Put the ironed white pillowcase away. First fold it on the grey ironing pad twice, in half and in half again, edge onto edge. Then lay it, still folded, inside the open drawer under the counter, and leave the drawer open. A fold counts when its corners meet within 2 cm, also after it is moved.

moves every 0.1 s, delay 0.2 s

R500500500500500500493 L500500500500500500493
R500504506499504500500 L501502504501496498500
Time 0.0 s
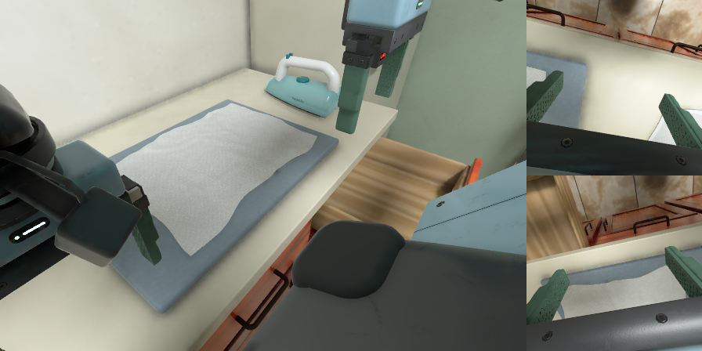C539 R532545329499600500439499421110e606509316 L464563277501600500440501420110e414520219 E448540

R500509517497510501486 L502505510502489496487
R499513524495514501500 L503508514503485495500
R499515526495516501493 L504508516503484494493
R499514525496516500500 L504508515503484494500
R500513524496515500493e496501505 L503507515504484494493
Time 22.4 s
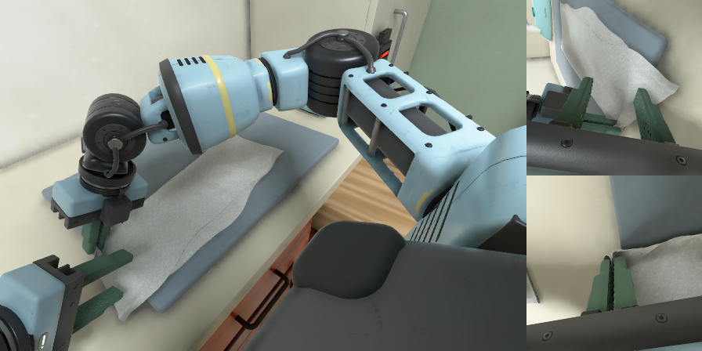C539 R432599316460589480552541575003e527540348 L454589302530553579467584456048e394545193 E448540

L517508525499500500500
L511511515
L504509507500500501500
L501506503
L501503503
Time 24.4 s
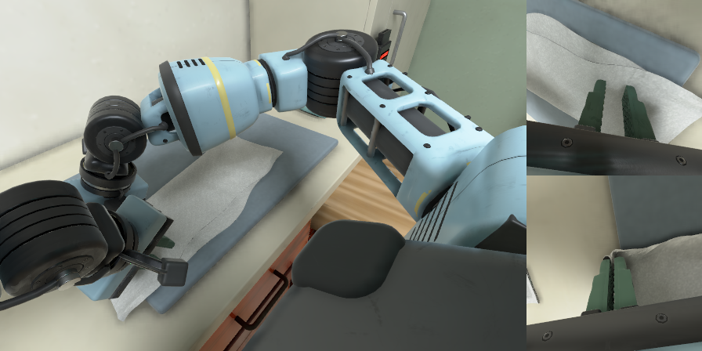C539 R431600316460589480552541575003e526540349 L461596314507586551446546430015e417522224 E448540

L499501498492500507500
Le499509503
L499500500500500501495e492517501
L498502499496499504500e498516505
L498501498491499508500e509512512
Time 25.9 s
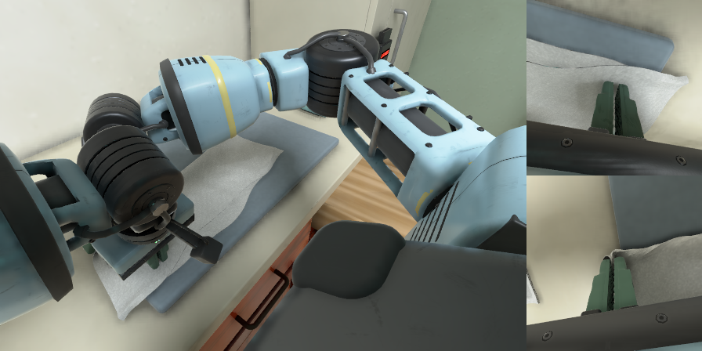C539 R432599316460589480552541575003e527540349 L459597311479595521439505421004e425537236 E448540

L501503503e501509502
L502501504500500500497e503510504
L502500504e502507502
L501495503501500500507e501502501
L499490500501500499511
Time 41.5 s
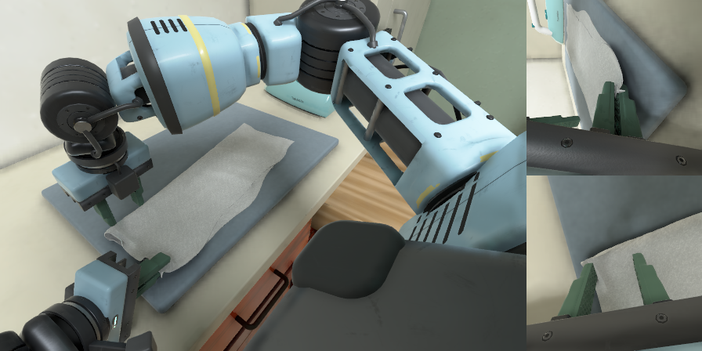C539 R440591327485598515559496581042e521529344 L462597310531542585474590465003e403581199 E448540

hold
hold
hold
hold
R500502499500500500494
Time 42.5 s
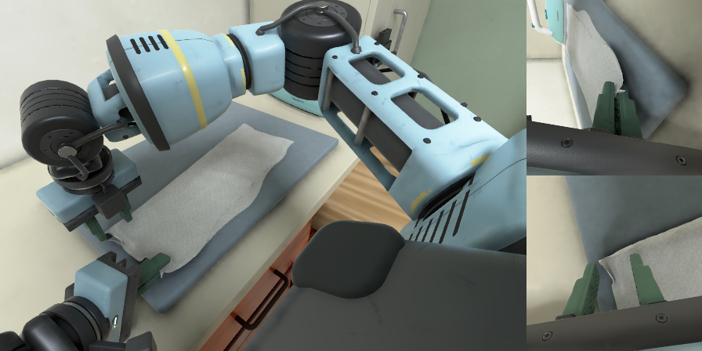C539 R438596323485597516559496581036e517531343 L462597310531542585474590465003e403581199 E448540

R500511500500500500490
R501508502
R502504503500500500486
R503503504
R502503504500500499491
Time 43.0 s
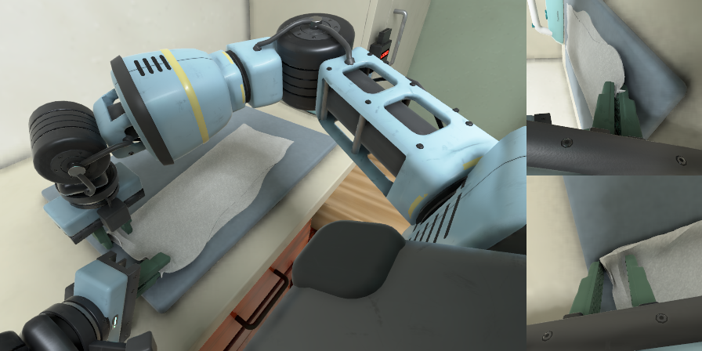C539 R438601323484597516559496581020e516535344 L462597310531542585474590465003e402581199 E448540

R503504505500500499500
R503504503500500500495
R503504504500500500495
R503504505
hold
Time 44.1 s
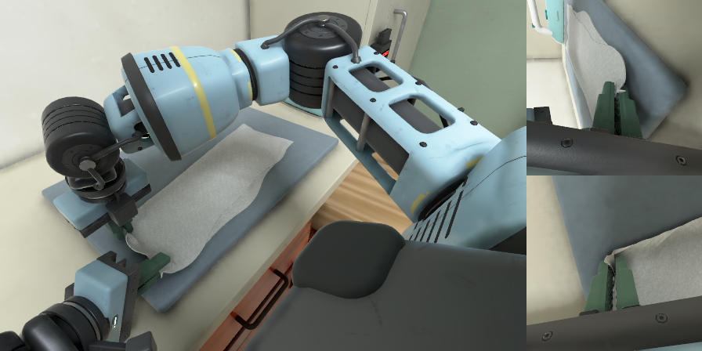C539 R440600325484597516559496581006e519535345 L462597310531542585474590465003e402581199 E448540

R496460503487500512500e525500507 L495465501495500504500e496479506
R493459502487499512500e522500505 L493463500496499504500e495460508
R493461501487498513500e519501504 L493463500496499503500
R494460501487498513500e518500503 L493460500496499504500
R494460500487498513500e516503503 L494460499496500503500
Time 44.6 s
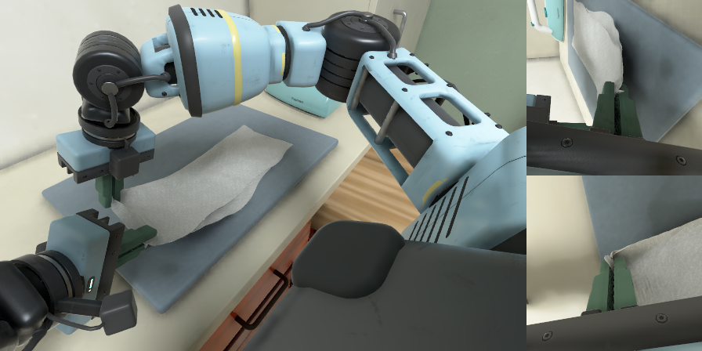C539 R438582327464593494556526579003e532535349 L460581311527550582468585458003e400565205 E448540

R493459500487498513500 L493460498496500503500
R493459500487498513500 L492460498497500503500
R493457499489498512500 L492459497497500502500
R492454496492499512500e503498500 L492454496
R491450493494500512500e498496499 L492450494499502499500
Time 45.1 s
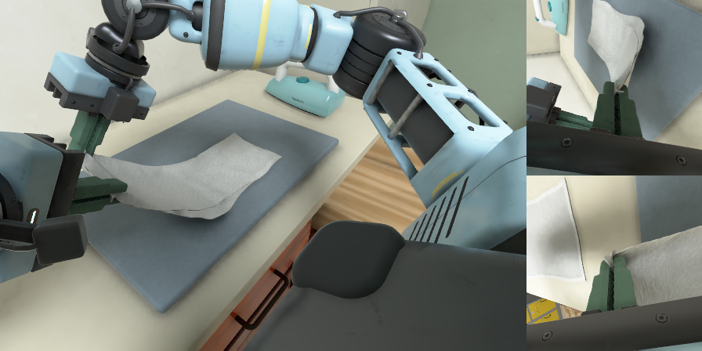C539 R435560328444578471543557570003e540535351 L456559311523557579464580452003e399544206 E448540

R491449492495500511500 L491449493500503498500
R492449491495500510500 L491449492501503497500
R491447490496501511500e495486496 L492446491501503497500
R492448490496501511500e494488496 L492448491500503497500
R492447491496501511500e491489496 L492448492501503497500
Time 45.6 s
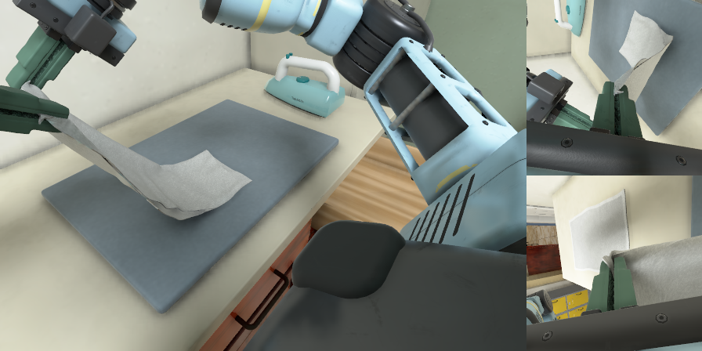C539 R431533324430561462529572563003e539530349 L452532307527558577464580453003e400531204 E448540

R492448491496500510500 L491448492501503497500
R491448491496500510500 L491447492501502497500
R492448491496501511500e489486493 L492448491500502496500
R493450492496501511500e489488493 L493451492500503497500
R496470495 L495470495
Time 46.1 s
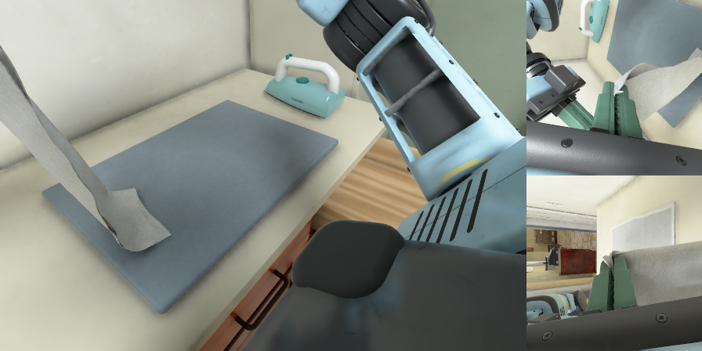C539 R426505319420544459515581557003e534523347 L447504302535555576466583456003e404520204 E448540

R498489498499500502500
L499500501
hold
hold
hold
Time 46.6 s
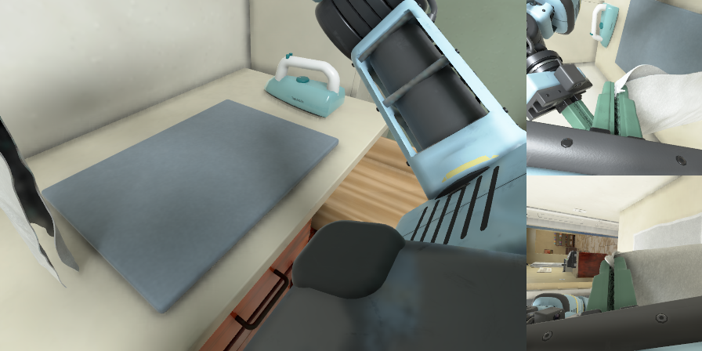C539 R424491317416534458507584554003e531519344 L446490300538554575467584457003e408513205 E448540

hold
hold
hold
L500500499
hold
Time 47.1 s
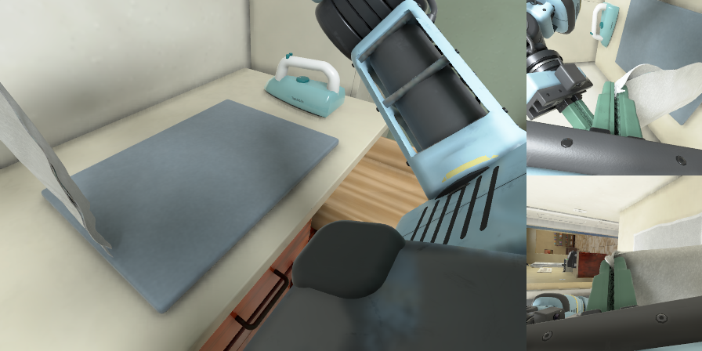C539 R424491317416534458507584554003e531519344 L446490300538554575467584457003e408514205 E448540

hold
hold
hold
hold
hold
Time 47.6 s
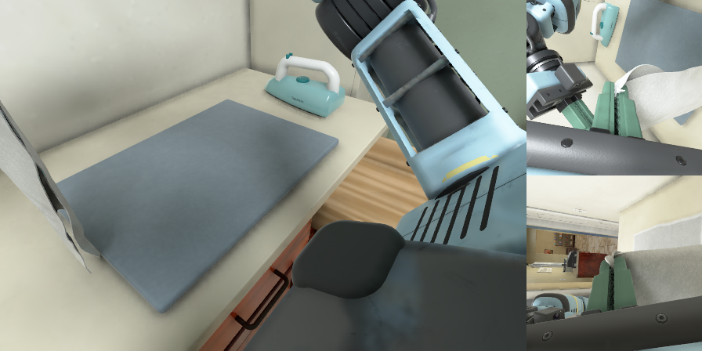C539 R424491317416534458507584554003e531519344 L445490300538554575467584457003e407514205 E448540

hold
hold
hold
hold
hold
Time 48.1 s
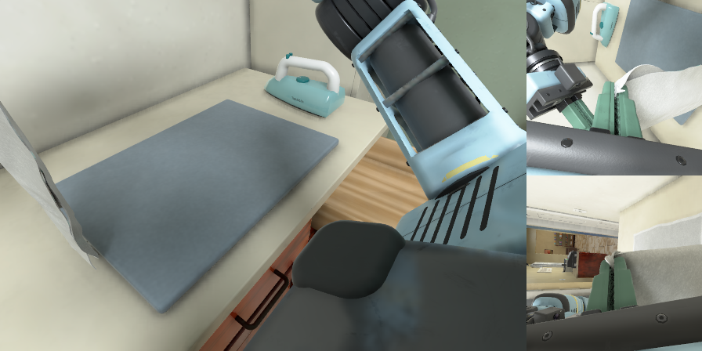C539 R424491317416534458507584554003e531519344 L445490300538554575467584457003e407514205 E448540

hold
hold
hold
hold
hold
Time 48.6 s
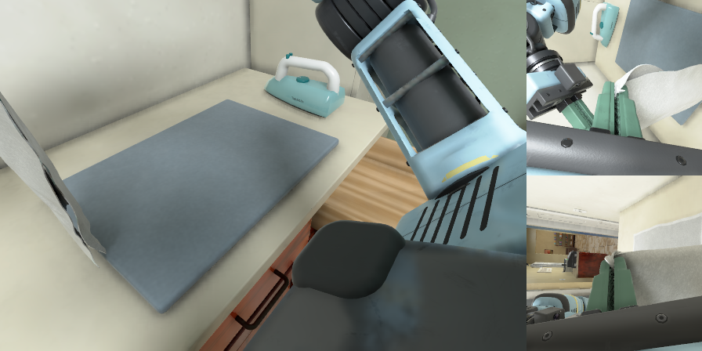C539 R424491317416534458507584554003e531519344 L446490300538554575467584457003e407514205 E448540

hold
hold
hold
hold
hold
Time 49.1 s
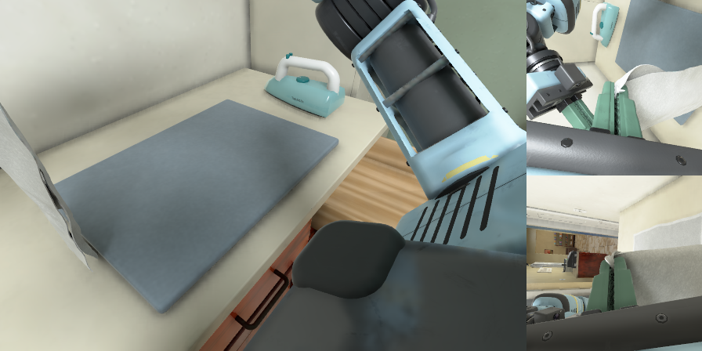C539 R424491317416534458507584554003e531519344 L446490300538554575467584457003e407514205 E448540

hold
hold
hold
R499505499 L499504499
R498510497 L498508497
R497512496 L497510496
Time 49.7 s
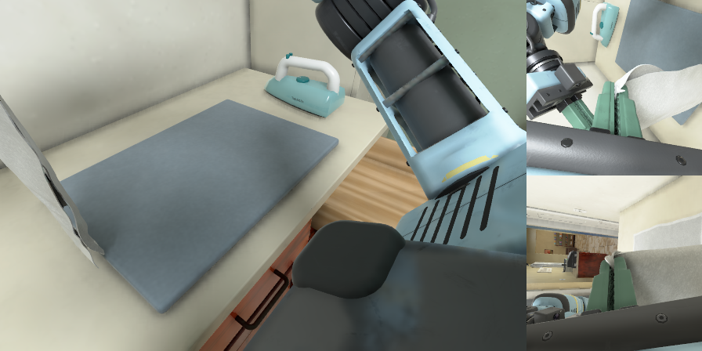C539 R424491317416534458507584554003e531519344 L446490300538554575467584457003e407514205 E448540

R497512496 L497510496
R497512497 L498509497
R498513498 L499510498500500499500
R502515502501500498500 L502513502501500499500
R507518509502500496500e505508504 L506517507502500499500
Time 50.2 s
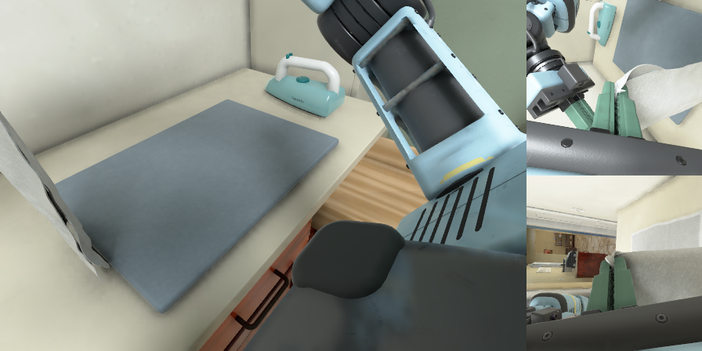C539 R423497315416534458507584554003e532521346 L444494298538554575467584457003e404517203 E448540

R512520516503500493500 L511521514503500498500
R516522521504500491500 L515522520504499497500
R519522524505500490500 L518523524504499497500
R520523526505500490500 L520523525504500497500
R521523527505500490500e510505503 L521523525504500497500
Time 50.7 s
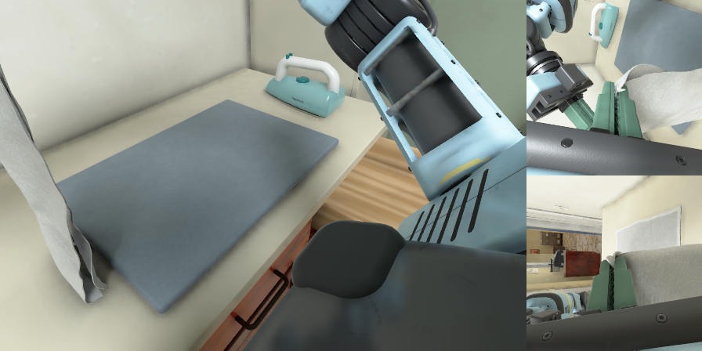C539 R427507321419543460515581557003e536524347 L448504303539549578470587460003e402524204 E448540

R521524527505500489500e509504502 L520524526504499497500
R521524527505500489500e508504502 L520523526505499497500
R520521525505500490500 L520522524504500498500
R512513515504500493500 L512512514503500499500
R504505505 L504505505
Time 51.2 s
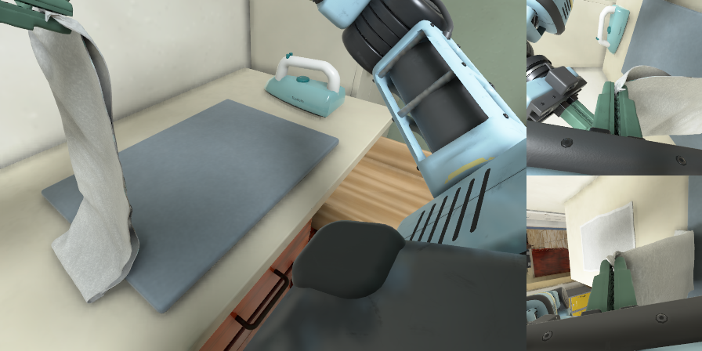C539 R438519335429562465530570564003e542526349 L459517317541541582475591467003e405532213 E448540

hold
L499500499
hold
L500500500
R500500500
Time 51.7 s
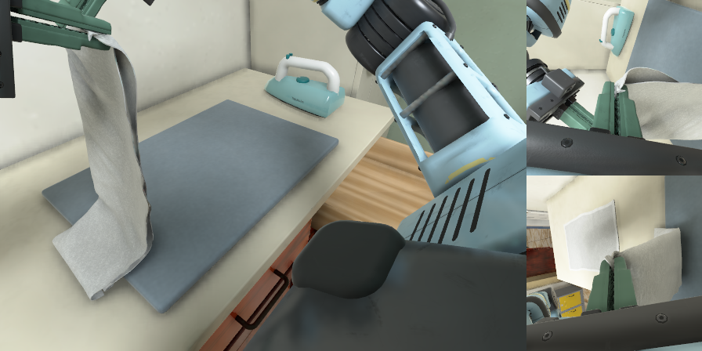C539 R441523339433567468534566567003e543526349 L462520321541538583476592469003e406534216 E448540

hold
hold
hold
hold
hold
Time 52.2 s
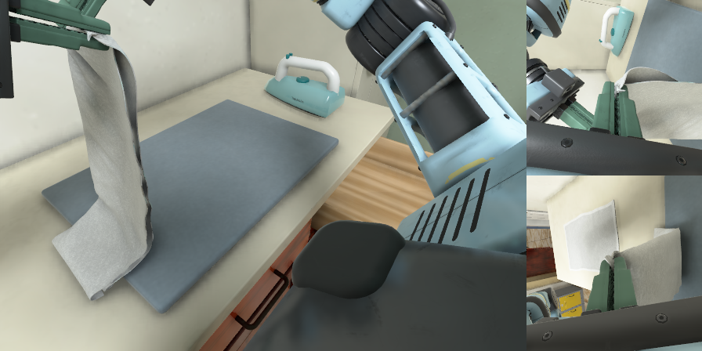C539 R441523339433567468534566567003e543526349 L462520321541538583476592469003e406534215 E448540

hold
R507503510501500498500 L507503509502500498500
R514506519502500496500 L514506518504499497500
R518507523502500495500 L518508523504499497500
R518507523502500495500 L518506523504499497500e511503514
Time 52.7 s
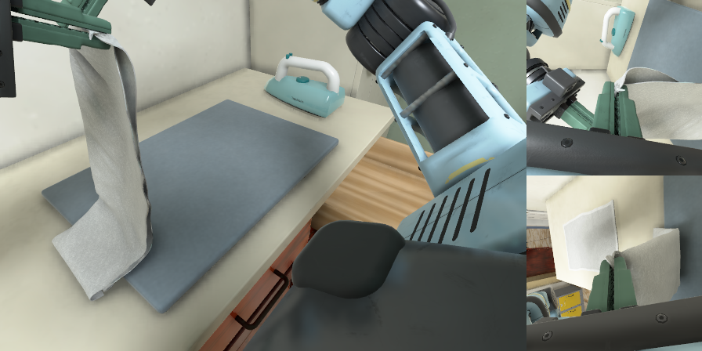C539 R442523341434568468535565567003e544526349 L463520323541537583477593470003e407535217 E448540

R518507522502500495500 L517506521505499497500
R517507522503500495500 L517506521505499497500
R517506522503500495500 L517507521505499497500
R516507520502500495500 L516507520504499497500
R510504513501500496500e501502500 L510504512
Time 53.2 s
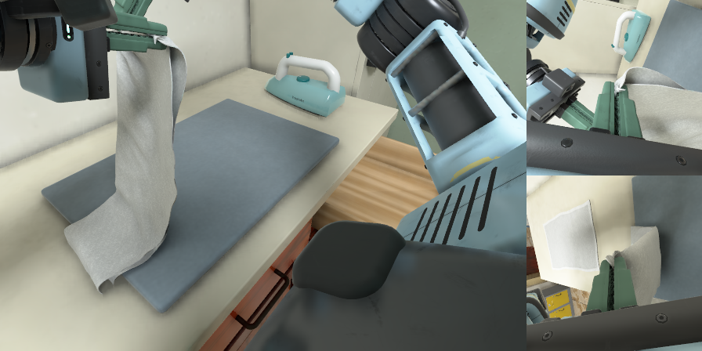C539 R452526353440575471540559570003e547525349 L472524334542528587483596478003e413537225 E448540

R504501504e498502501 L503501504501500499500
hold
R499501499
hold
hold
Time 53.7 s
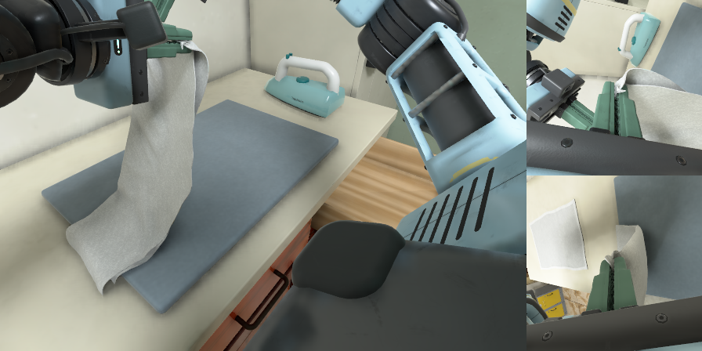C539 R456529359444578472543556571003e547526349 L476526340542523588486597481003e417540229 E448540

hold
hold
hold
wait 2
R503500504501500499500 L503501504
R507501509501500498500 L506502508501500500500
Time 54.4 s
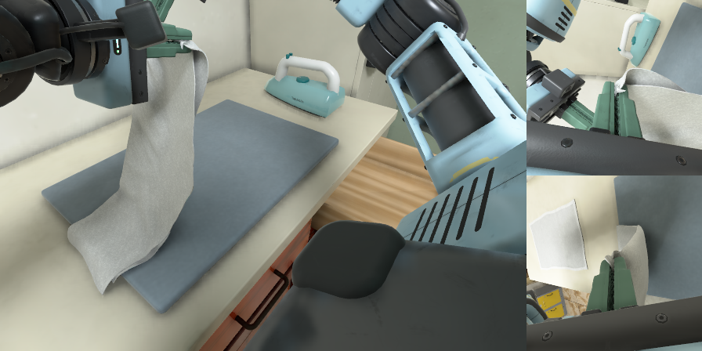C539 R456529359444578472543556571003e547526349 L476526340542523588486597481003e417540229 E448540

R509502511501500497500 L508503510501500499500
R508502510501500498500 L507503510501500499500
R504501505501500498500 L504502506
hold
L500500499
